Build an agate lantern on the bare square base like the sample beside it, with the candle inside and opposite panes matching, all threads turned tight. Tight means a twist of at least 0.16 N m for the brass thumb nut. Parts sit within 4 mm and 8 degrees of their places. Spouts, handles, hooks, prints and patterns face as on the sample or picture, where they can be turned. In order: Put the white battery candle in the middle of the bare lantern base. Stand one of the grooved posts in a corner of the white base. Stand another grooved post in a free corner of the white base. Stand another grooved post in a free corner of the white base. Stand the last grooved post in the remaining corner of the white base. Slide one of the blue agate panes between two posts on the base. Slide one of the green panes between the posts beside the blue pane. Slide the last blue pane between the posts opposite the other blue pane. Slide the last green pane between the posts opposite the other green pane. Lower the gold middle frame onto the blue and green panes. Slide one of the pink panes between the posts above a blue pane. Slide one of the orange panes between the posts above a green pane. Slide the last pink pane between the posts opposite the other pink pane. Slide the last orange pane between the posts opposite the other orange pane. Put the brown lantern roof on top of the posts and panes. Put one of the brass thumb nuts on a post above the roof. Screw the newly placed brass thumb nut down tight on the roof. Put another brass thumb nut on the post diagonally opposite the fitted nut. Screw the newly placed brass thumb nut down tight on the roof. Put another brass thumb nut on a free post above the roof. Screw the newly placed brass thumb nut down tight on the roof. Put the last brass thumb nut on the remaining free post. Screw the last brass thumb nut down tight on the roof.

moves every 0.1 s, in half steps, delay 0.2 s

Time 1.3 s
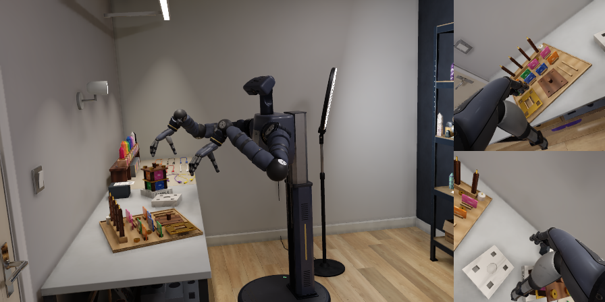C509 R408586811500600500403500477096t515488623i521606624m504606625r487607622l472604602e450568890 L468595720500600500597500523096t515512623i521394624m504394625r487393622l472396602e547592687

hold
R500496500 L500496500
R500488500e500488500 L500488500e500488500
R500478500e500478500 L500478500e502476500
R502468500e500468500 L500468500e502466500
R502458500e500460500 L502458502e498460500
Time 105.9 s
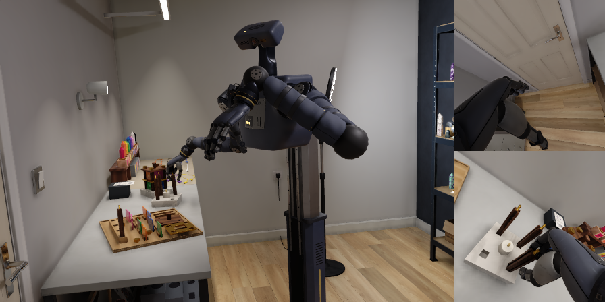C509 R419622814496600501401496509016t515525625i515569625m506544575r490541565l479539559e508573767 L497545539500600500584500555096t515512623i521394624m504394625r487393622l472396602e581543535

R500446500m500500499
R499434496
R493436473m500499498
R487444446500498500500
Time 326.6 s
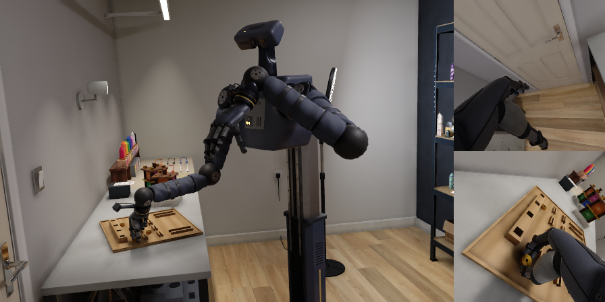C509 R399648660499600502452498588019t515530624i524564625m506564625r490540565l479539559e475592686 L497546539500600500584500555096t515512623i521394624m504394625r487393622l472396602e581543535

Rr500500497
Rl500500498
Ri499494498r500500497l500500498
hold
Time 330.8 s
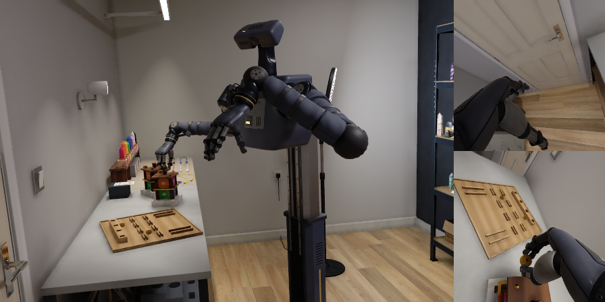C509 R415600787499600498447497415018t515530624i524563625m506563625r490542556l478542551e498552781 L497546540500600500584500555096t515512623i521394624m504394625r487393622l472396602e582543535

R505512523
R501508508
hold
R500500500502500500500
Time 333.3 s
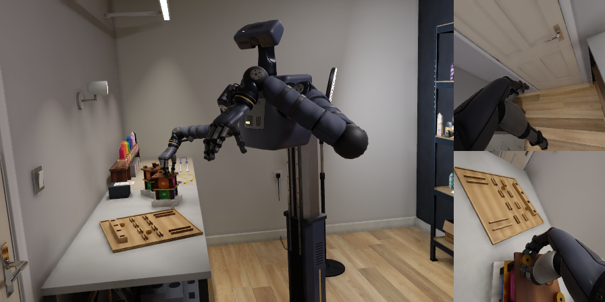C509 R416610794499600498432498426018t515531624i524563625m506563625r490542556l478542551e500555779 L497546539501600500584500555096t515512623i521394624m504394625r487393622l472396602e582542535

R504502501500604502500e577568451
R502502498500600502500e555564448
R500502498500598500500
R500502498500598500500e514550455
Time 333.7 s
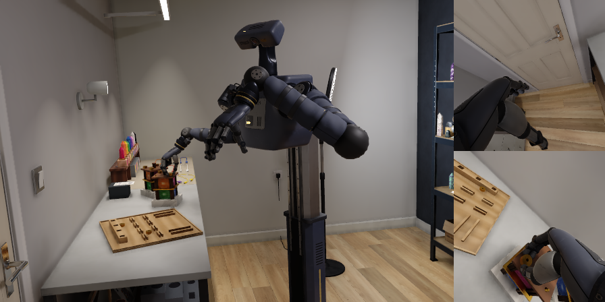C509 R417610794498600500400498492018t515531624i524563625m506564625r490542556l478542551e516566772 L497546539500600500584500555096t515512623i521394624m504394625r487393622l472396602e582543535

R500502498500600500500
R500502498500606500500
R500502498500612500500
R500502498500616498500
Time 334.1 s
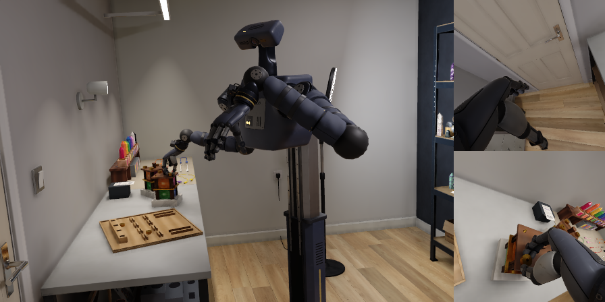C509 R417610794498600501422498563018t515531624i524563625m506564625r490542556l478542551e514578761 L497545539500600500584500555096t515512623i521394624m504394625r487393622l472396602e582543535

R498502498500618498500
R498502498500618498500
R498500498500612498500
R500500498500596498500e401492471
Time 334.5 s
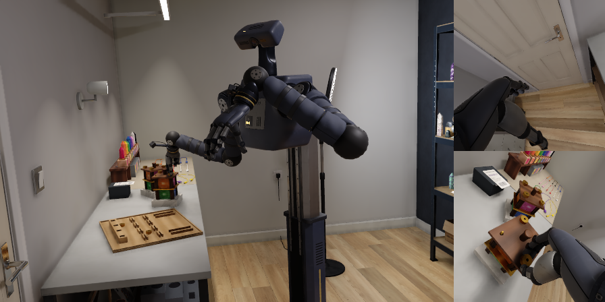C509 R417610794499600502498498600018t515531624i524563625m506563625r490542556l478542551e493587749 L497546539500600500584500555096t515512623i521394624m504394625r487393622l472396602e582543535

R500500498500574498500
R500500498500540498500
hold
hold
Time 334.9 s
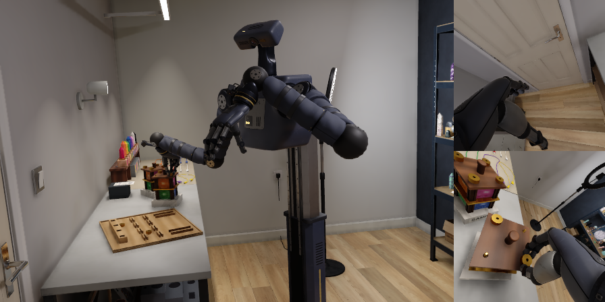C509 R417610794501600502550498587018t515531624i524563625m506563625r490542556l478542551e477585744 L497546540500600500584500555096t515512623i521394624m504394625r487393622l472396602e582543535

R502500500500496500500t501508498i499496499m500496499
R500500500500494500500t500502500i500499500m500499500
R500500500498494500500t500499500i500501500m500501500
R500500500498494500500t500498500i500502500m500502500
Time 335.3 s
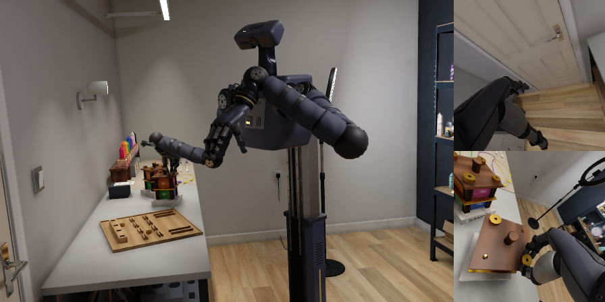C509 R417610794501600502549498587018t516530624i524563625m506564625r490542556l478542551e477585744 L497546539500600500584500555096t515512623i521394624m504394625r487393622l472396602e582543535

R500500500500492500500t500497500i500503500m500503500
R500502500500490500500t500496500i500504500m500504500
R500500500500478500500t500497500
R502498500502460500500r500500503l500498503
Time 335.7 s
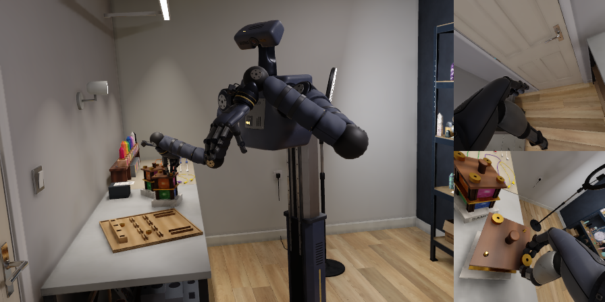C509 R417610794501600501543498590025t515527624i524567626m506567626r490542556l478542551e479586745 L497546539500600500584500555096t515512623i521394624m504394625r487393622l472396602e582543535

R504498499500434500500t500499500i500501500r500499504l500499503e573506525
R504494499500410500500r500498507l500499504
R504490501500398500500r500499504
R502490500500394502500t500499500r500501504l501498504e601478543
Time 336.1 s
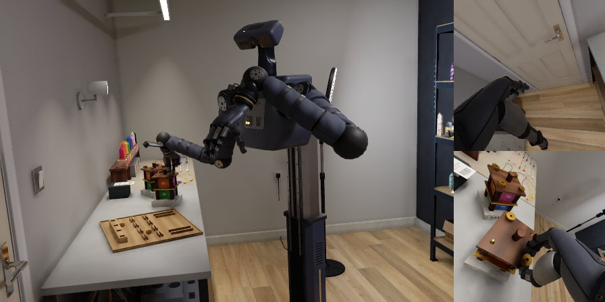C509 R417609793501600502497498600029t515525624i524569626m506569626r490541560l478541554e493587750 L497546539501600500584500555096t515512623i521394624m504394625r487393622l472396602e582543535

R502492500500394502500r500500502e595464548
R502494500500394502500r500500502l501499503
R502498502498394502500
R499502504498396500500r500500501
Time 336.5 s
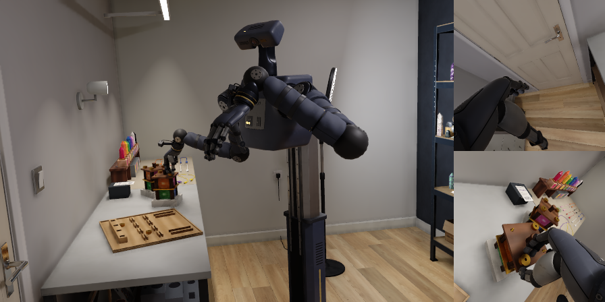C509 R418608793499600502426498567029t515525624i524569626m506569626r490541564l478539558e513579760 L497546539500600500584500555096t515512623i521394624m504394625r487393622l472396602e581543535

R498504504500400502500r500499501
R497506506500404502500l500500501e491452541
R498508504498404502500
R496506501498400502500
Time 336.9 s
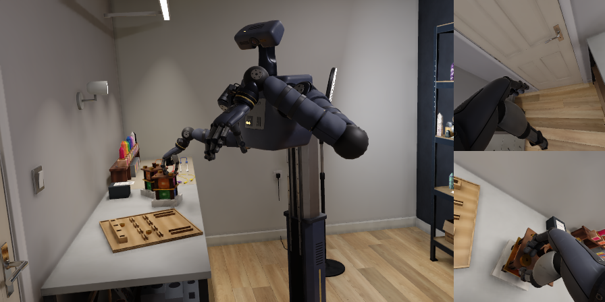C509 R418609794499600501400499497029t515525624i524569626m506569626r490540566l479539559e517567771 L497545540500600500584500555096t515512623i521394624m504394625r487393622l472396602e582543535

R498502502500398502500
R498500502500396500500
R498500500500396500500
R496498499500396502500
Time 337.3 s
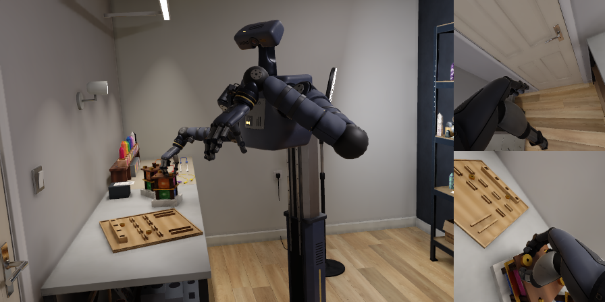C509 R418610794499600499430499429029t515525624i524569626m506569626r490540566l478539560e501559778 L497545540500600500584500555096t515512623i521394624m504394625r487393622l472396602e582543535

R496498499500406500500
R498498500500424500500
R500498500502454500500
R502500502502482500500
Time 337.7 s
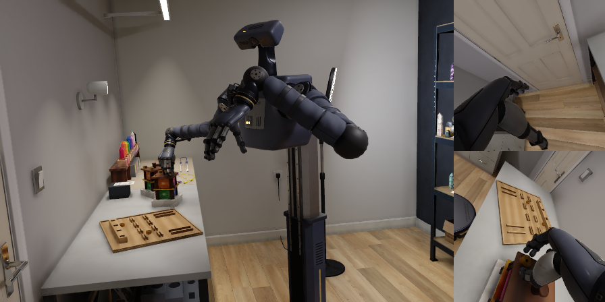C509 R417609794499600498492498400029t515525624i524569626m506569626r490540566l478539560e479549778 L497546539500600500584500555096t515512623i521394624m504394625r487393622l472396602e582543535

hold
hold
R500500498t500501500i500498500m500498500
R498500498500500498500t500504500i500494500m500494500
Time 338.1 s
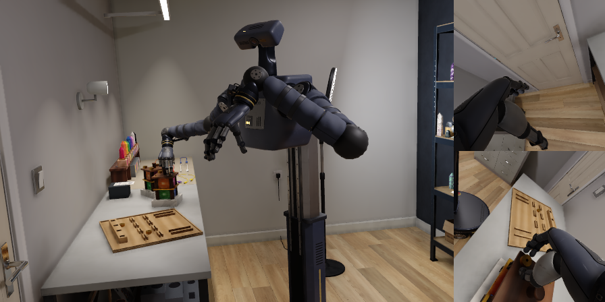C509 R417609794499600498500498400029t515525624i524569626m506569626r490540566l478539560e477548778 L497545540500600500584500555096t515512623i521394624m504394625r487393622l472396602e582543535

hold
Rt500504500
Rt500501500
R502500500500506500500t500503499i499497499m500498499l501500499
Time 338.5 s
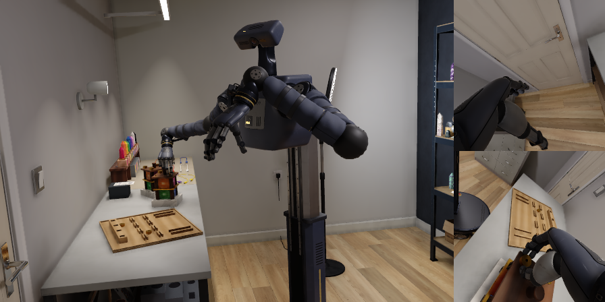C509 R417609794500600498500498400021t515528624i524564626m506563626r490540566l478539560e477548778 L497546539500600500584500555096t515512623i521394624m504394625r487393622l472396602e582543535

R500500500500528500500t500507498i499495498m500496498r500500497l501500497
R500500500500552500500t501510497i499494498m500495498
R502500500500578500500r500500497
R504500501500596500500t502510498i499495499m500496499r500500497l501500498e609544498
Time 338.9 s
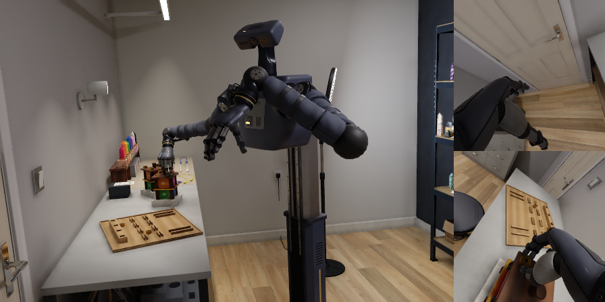C509 R417610794500600499479499402018t515529624i524562625m506562625r490540564l479539557e483551779 L497546540501600500584500555096t515512623i521394624m504394625r487393622l472396602e582543535

R504498501500604500500l501501498
R504500501500606500500r500500497l501500498
R502500498500606502500r500501497l500500498
R502500496500604502500e574548459
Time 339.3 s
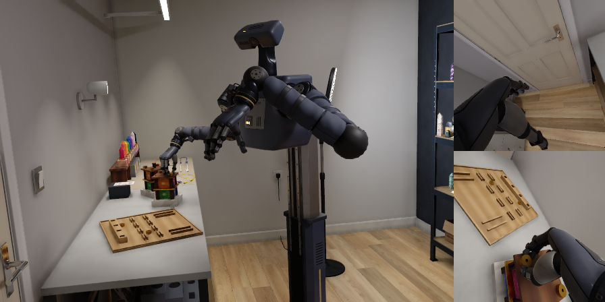C509 R417610794500600499418499443018t515530624i524563625m506562625r490540561l479540555e506560777 L497545540500600500584500555096t515512623i521394624m504394625r487393622l472396602e582543535

R502500496500602500500i499494498r500501497l500500498e548556452
R500500498500602500500
R500502498502602500500e502556450
R501502496502604500500m499495498r500501499l500501499
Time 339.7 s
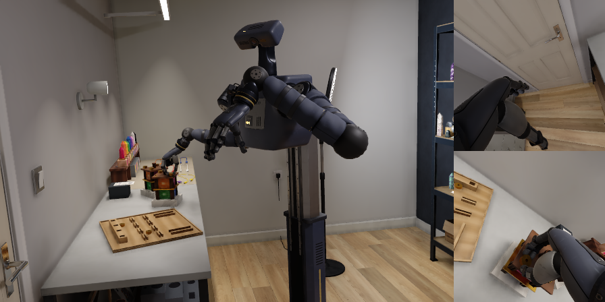C509 R418610794499600499402499518018t515530624i524563625m507562625r490541558l479540553e517571768 L497546540500600500584500555096t515512623i521394624m504394625r487393622l472396602e582543535

R499500496500606498500
R498500498500606498500
R498500498500606498500r500501499l500501499
R498500498500606498500
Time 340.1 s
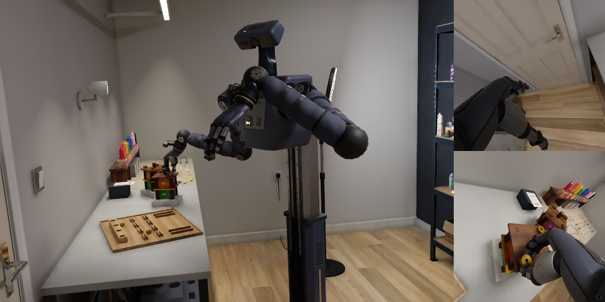C509 R418610794498600501444498583017t515530624i524563625m506561625r490542557l478541552e508583755 L497545540500600500584500555096t515512623i521394624m504394625r487393622l472396602e581543535

R498500498500606498500
R498500498501604496500e391500468
R498500498501590496500
R498500498501570496500
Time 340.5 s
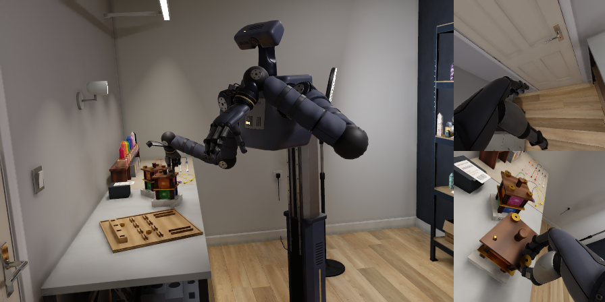C509 R418610794499600501519499598017t515530624i524563625m506561625r490542556l478541551e487588746 L497546539500600500584500555096t515512623i521394624m504394625r487393622l472396602e582543535

R498500498500540498500
R498498498500514498500
hold
hold
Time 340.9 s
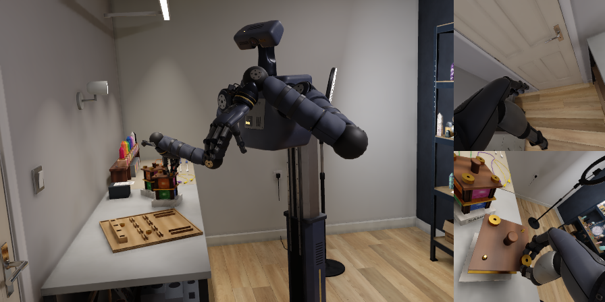C509 R417610794500600502551498586017t515530624i524563625m506561625r490542556l478541551e476586743 L497546540500600500584500555096t515512623i521394624m504394625r487393622l472396602e582543535

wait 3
R502498498
hold
hold
R502498498498498500500t501508498i499495499m500497499
R502498498498494500500t500503500i500498500m500499500
R500498500500494500500t500499500i500501500m500501500
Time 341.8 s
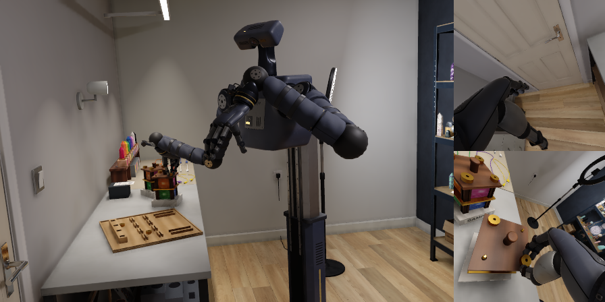C509 R417610794501600502551498586017t516530624i524563625m506561625r490542556l478541551e476586743 L497545540500600500584500555096t515512623i521394624m504394625r487393622l472396602e582543535

R500498500500494500500t500498500i500502500m500502500
R500500500500492500500t500497500i500503500m500503500
R500500500500490500500t500496500i500504500m500504500
R502500500500478500500t500497500m500505500r500499501l500499501
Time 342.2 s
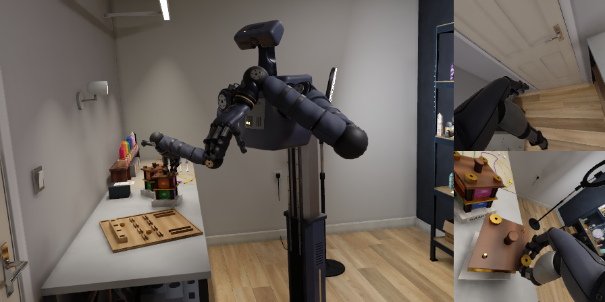C509 R417609794501600501546498589021t516528624i524565626m506563625r490542556l478541551e478586744 L497546539500600500584500555096t515512623i521394624m504394625r487393622l472396602e582543535

R502500500500460500500m500504500r500497503l501498503
R502498500500434502500i500501500m500503500r500499506l501498505e571504525
R502494500500408502500r500499505l500499503
R504490501500396500500m501501500l500500502
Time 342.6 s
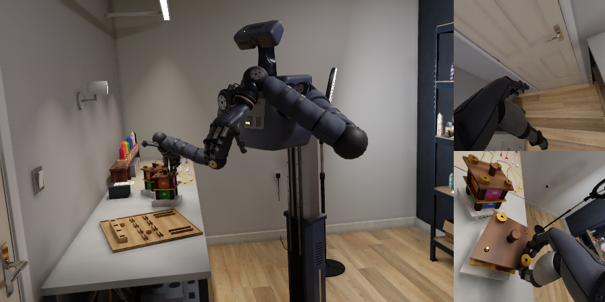C509 R417609794501600501524498597029t515525624i524568626m506568625r490540558l478540553e487587747 L497546539501600500584500555096t515512623i521394624m504394625r487393622l472396602e582543535

R502488500500396500500r500500502l500500502e597478545
R500492500500396502500r500500502
R500496502500394502500
R499500504500394502500r500500502l500500502
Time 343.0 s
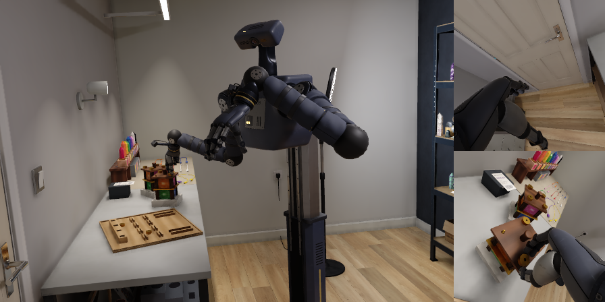C509 R418608794500600501450499586029t515524624i524569626m507569625r490540563l478539556e508583756 L497546539500600500584500555096t515512623i521394624m504394625r487393622l472396602e582543535

R499502504498396502500r500500502
R499504504498398502500
R498506504500398502500l501500501e488450547
R496506503500400502500
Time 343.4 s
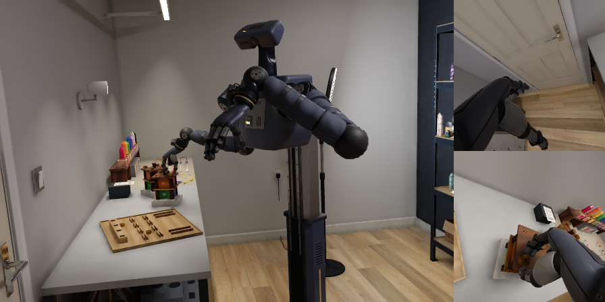C509 R418608794500600500403499524029t515524624i524569626m507569625r491540565l478539559e517570768 L497546539500600500584500555096t515512623i521394624m504394625r487393622l472396602e582543535

R496506501498400500500
R496504499500398500500
R496500499500396502500
R498498500500394502500
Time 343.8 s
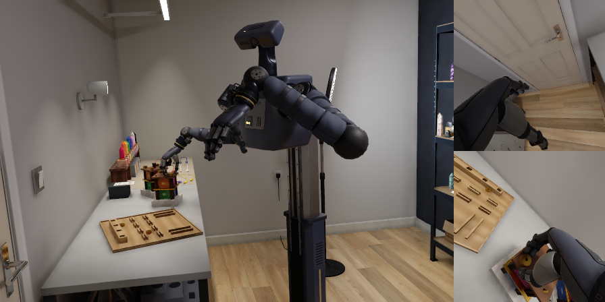C509 R418610794500600500413500451029t515524624i524569626m507569625r491540566l479539559e505561776 L497546539500600500584500555096t515512623i521394624m504394625r487393622l472396602e582543535

R498498500500396500500
R498498500500410500500
R500500500500428500500
R502500500502456500500
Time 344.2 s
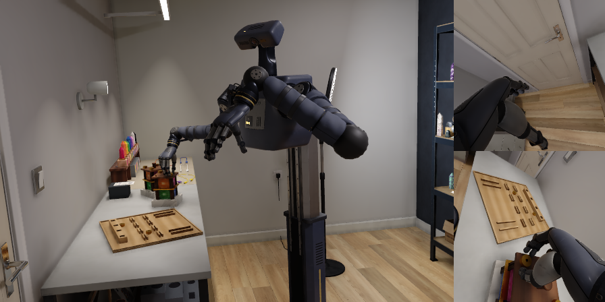C509 R417609794499600499473498404029t515524624i524569626m507569625r491540566l479539559e483551779 L497545540500600500584500555096t515512623i521394624m504394625r487393622l472396602e582543535

R502498500502484500500
hold
hold
hold
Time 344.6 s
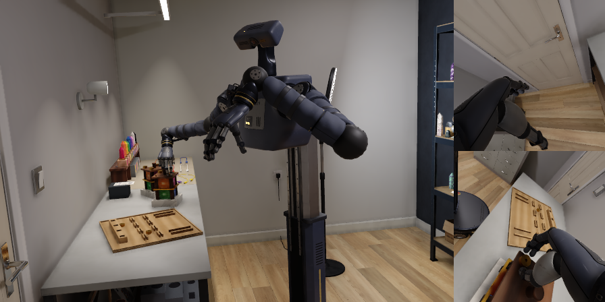C509 R417609794499600499500499400029t515524624i524569626m507569625r491540566l479539559e477549778 L497546539500600500584500555096t515512623i521394624m504394625r487393622l472396602e581543535

hold
R498502500
hold
hold
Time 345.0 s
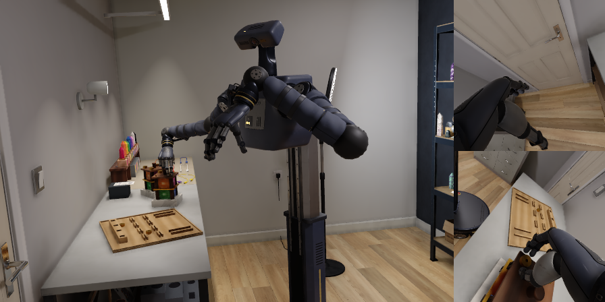C509 R417609794500600499499499400029t515524624i524569626m507569625r491540566l479539559e477549778 L497546539500600500584500555096t515512623i521394624m504394625r487393622l472396602e581543535

Rt500503500i500497500m500498500
R500500500498500498500t500505500i500494500m500495500
hold
Rt499504500m500495500
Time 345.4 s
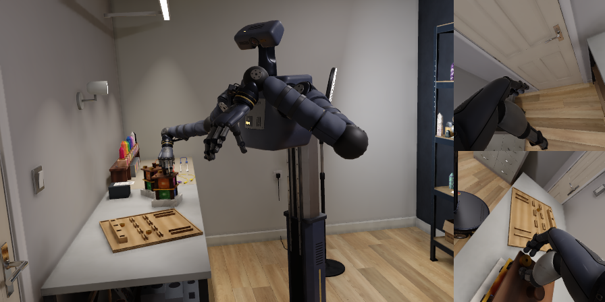C509 R417610794500600499499499400027t516526624i524567626m507568625r491540566l479539559e477549778 L497545540500600500584500555096t515512623i521394624m504394625r487393622l472396602e581543535

Rt500503499i499498499m500500499
R502500498500504500500t500507498i499497499m499499499r500500498l500500498
R500502498500528500500t500507498r500500497
R500502500500560500500t501509498i500496499m500497499l501500497
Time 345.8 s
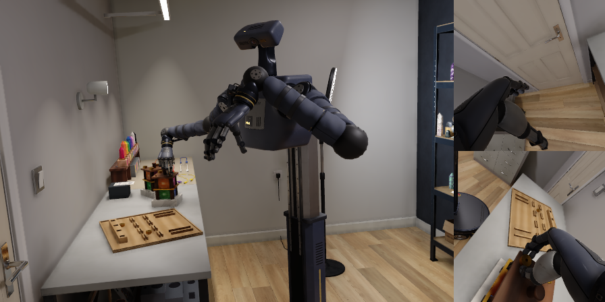C509 R417610794501600498499498400021t515528624i524563625m507564625r491540566l479539559e477549778 L497546540500600500584500555096t515512623i521394624m504394625r487393622l472396602e581543535

R504500501500588500500r500500497
R504500501500608502500t502509498i499495499m500496499r500500497l501501498e622552493
R504500501500616502500t502510498l500500498
R504500501500614500500i499494499m500495499r499500497l500500498
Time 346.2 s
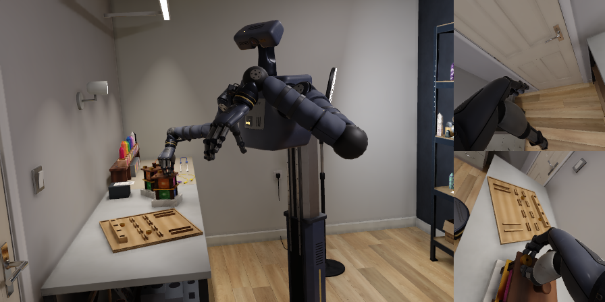C509 R417610794500600498450499413019t515530624i524563625m506564624r491540562l480539556e496558778 L497546540501600500584500555096t515512623i521394624m504394625r487393622l472396602e582543535

R502500500500608500500i499494498l500500498e580558456
R500500500500606502500r500501497l500500498e559562447
R500500498502604502500
R500500498502602500500t502510497r500501498l500501498e516550450
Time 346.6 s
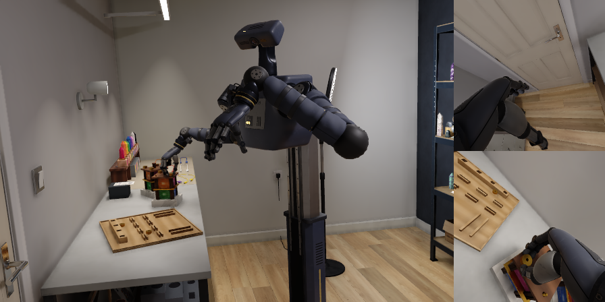C509 R417610794499600499402499479018t515530624i524563625m507564625r490540559l479540554e514569770 L497546539500600500584500555096t515512623i521394624m504394625r487393622l472396602e582543535

R500502498500604500500
R498502498500612500500
R498500498500616500500m499495498r499501499l500501499
R498500498500618498500
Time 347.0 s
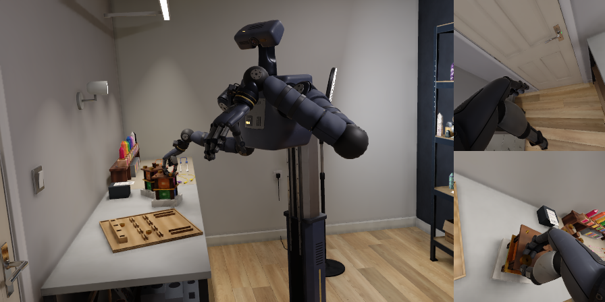C509 R418610794498600501416498555018t515530624i524563625m507564625r490541557l479541552e513581758 L497545540500600500584500555096t515512623i521394624m504394625r487393622l472396602e582543535

R498502498500620498500
R498500498500620498500r500502499e381514455
R498500498498610498500
R498500498498592498500
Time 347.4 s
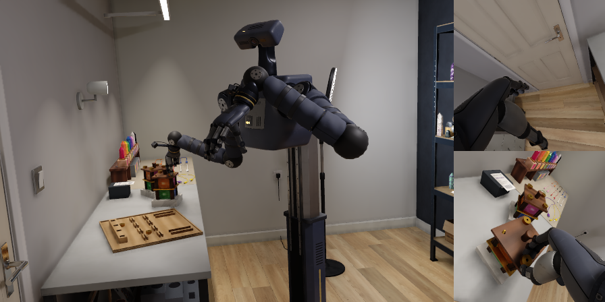C509 R417610794499600502491498600018t516530624i524563625m506563625r490542556l478541551e491589745 L497546539500600500584500555096t515512623i521394624m504394625r487393622l472396602e582543535

R500500498500566498500
R500500498500534498500
R500500498498510498500
hold
